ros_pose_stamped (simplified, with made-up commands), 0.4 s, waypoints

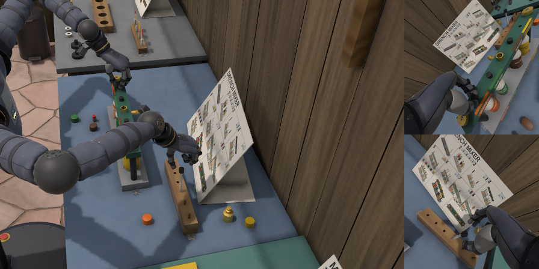R 596 -268 179, 0 0 -100, 98 18 0, 40, tips 15 19 125, 24 74 125, 7 74 126, -10 40 66, -21 40 59. L 475 187 186, 0 0 -100, -87 50 0, 9, tips 14 -33 124, 24 -56 126, 6 -56 125, -10 -43 56, -22 -42 51. Base. Camera 315 -1221 1129, 26 72 -64, 96 -29 5
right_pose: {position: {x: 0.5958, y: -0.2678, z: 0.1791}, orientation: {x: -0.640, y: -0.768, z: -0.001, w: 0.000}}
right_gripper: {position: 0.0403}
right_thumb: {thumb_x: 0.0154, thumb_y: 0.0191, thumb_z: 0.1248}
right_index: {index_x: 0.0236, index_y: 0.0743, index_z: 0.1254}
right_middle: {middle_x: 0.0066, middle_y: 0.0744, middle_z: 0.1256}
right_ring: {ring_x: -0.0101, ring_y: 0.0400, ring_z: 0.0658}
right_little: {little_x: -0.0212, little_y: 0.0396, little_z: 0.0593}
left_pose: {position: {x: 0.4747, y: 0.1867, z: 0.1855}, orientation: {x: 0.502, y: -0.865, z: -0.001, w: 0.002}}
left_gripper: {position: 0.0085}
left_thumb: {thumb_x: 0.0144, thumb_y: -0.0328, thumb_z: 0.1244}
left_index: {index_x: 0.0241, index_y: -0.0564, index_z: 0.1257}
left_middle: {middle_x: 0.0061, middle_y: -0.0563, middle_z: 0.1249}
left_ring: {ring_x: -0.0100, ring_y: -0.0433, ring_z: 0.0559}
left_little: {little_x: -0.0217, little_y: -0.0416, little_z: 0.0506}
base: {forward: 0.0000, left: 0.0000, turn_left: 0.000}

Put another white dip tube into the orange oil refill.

right_pose: {position: {x: 0.5956, y: -0.2679, z: 0.1791}, orientation: {x: -0.640, y: -0.768, z: -0.002, w: 0.001}}
right_gripper: {position: 0.0401}
right_thumb: {thumb_x: 0.0155, thumb_y: 0.0190, thumb_z: 0.1248}
right_index: {index_x: 0.0235, index_y: 0.0740, index_z: 0.1254}
right_ring: {ring_x: -0.0101, ring_y: 0.0400, ring_z: 0.0659}
right_little: {little_x: -0.0217, little_y: 0.0396, little_z: 0.0587}
left_pose: {position: {x: 0.4744, y: 0.1864, z: 0.1822}, orientation: {x: 0.502, y: -0.865, z: -0.001, w: 0.000}}
left_gripper: {position: 0.0000}
left_thumb: {thumb_x: 0.0158, thumb_y: -0.0438, thumb_z: 0.1214}
left_index: {index_x: 0.0222, index_y: -0.0488, index_z: 0.1229}
left_middle: {middle_x: 0.0058, middle_y: -0.0516, middle_z: 0.1229}
left_ring: {ring_x: -0.0101, ring_y: -0.0435, ring_z: 0.0556}
left_little: {little_x: -0.0214, little_y: -0.0416, little_z: 0.0506}
base: {forward: 0.0001, left: 0.0000, turn_left: 0.000}
